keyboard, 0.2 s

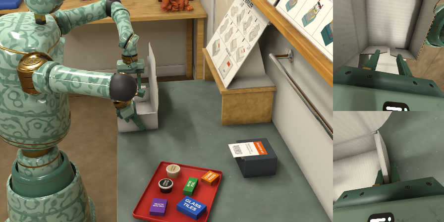R -123 913 1485, 49 87 8, 13 1 -99, 13. L -170 854 1707, 1 100 -1, -100 1 -3, 47. Base. Camera 933, -1 50 87, 100 3 0

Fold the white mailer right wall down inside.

L> r13 z3
